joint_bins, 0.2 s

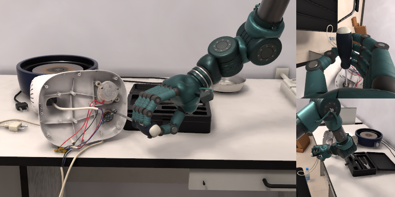R joints -16 49 110 -63 23 -68, 398 394 114, -42 74 -53, -10 55 83, 24, tips 0 -23 145, 35 18 146, 12 19 146, -12 18 146, -35 16 146. Camera -571 403 510, 94 -1 -33, 0 -100 2

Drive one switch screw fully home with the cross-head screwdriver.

118 115 127 152 137 137 19 128 128 128 128 128 128 128 128 128 128 128 128 128 128 128
